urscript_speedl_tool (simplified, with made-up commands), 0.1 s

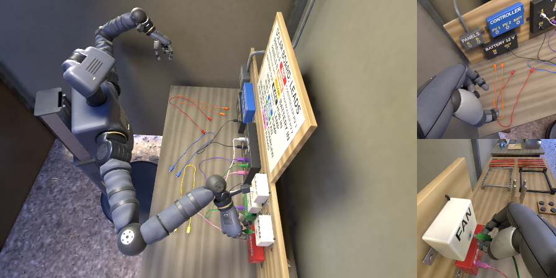R 184 860 179, 64 77 -7, -10 0 -99, 2, tips 17 36 124, 16 59 125, 7 45 62, -10 43 56, -22 42 50. L -198 755 1024, 2 97 -26, -100 1 -6, 24, tips 16 -20 125, 15 -74 126, 6 -43 74, -10 -40 66, -22 -39 59. Base. Camera 1116, 4 83 56, 100 -5 0

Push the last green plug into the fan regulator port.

right: speedl(in_tool([0.000, 0.000, 0.000, 0.00, 0.00, 0.00]), a=5)
right: rq_move(255)
right: set_thumb([0.000, 0.000, 0.000])
right: set_index([0.000, 0.000, 0.000])
right: set_middle([0.000, 0.000, 0.000])
right: set_ring([0.000, 0.000, 0.000])
right: set_little([0.000, 0.000, 0.000])
left: speedl(in_tool([0.000, 0.000, 0.000, 0.00, 0.00, 0.00]), a=5)
left: rq_move(190)
left: set_thumb([0.000, 0.000, 0.000])
left: set_index([0.000, 0.000, 0.000])
left: set_middle([0.000, 0.000, 0.000])
left: set_ring([0.000, 0.000, 0.000])
left: set_little([0.000, 0.000, 0.000])
set_base([0.000, 0.000, 0.00])
